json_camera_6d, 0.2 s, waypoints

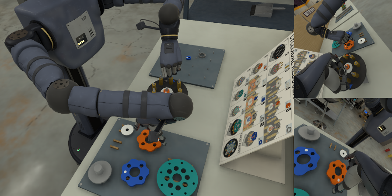R 9 126 786, 9 68 73, -82 -36 44, 68, tips 16 -10 123, 15 104 124, 6 43 74, -10 40 66, -22 39 59. L 74 -82 873, 10 67 73, 6 -74 67, 18, tips 17 -24 107, 18 -68 108, 6 -45 65, -10 -42 58, -22 -41 52. Base. Camera 707, -9 -68 -73
{"right": {"position": [0.009, 0.126, 0.786], "rotation": [-0.560, 0.640, -0.525, -0.823, -0.360, 0.439], "gripper": 0.068, "thumb": [0.016, -0.010, 0.123], "index": [0.015, 0.104, 0.124], "middle": [0.006, 0.043, 0.074], "ring": [-0.010, 0.040, 0.066], "little": [-0.022, 0.039, 0.059]}, "left": {"position": [0.074, -0.082, 0.873], "rotation": [-0.994, 0.022, 0.109, 0.057, -0.738, 0.672], "gripper": 0.018, "thumb": [0.017, -0.024, 0.107], "index": [0.018, -0.068, 0.108], "middle": [0.006, -0.045, 0.065], "ring": [-0.010, -0.042, 0.058], "little": [-0.022, -0.041, 0.052]}, "base": [0.000, 0.000, 0.000]}

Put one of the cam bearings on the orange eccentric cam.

{"right": {"position": [0.008, 0.126, 0.786], "rotation": [-0.561, 0.641, -0.525, -0.823, -0.361, 0.439], "gripper": 0.068, "thumb": [0.016, -0.010, 0.123], "index": [0.015, 0.104, 0.124], "middle": [0.006, 0.044, 0.073], "ring": [-0.010, 0.040, 0.066], "little": [-0.021, 0.039, 0.060]}, "left": {"position": [0.071, -0.058, 0.856], "rotation": [-0.995, 0.065, 0.073, 0.002, -0.734, 0.679], "gripper": 0.002, "thumb": [0.017, -0.029, 0.105], "index": [0.018, -0.061, 0.105], "middle": [0.006, -0.045, 0.063], "ring": [-0.010, -0.043, 0.056], "little": [-0.022, -0.042, 0.051]}, "base": [0.000, 0.000, 0.000]}
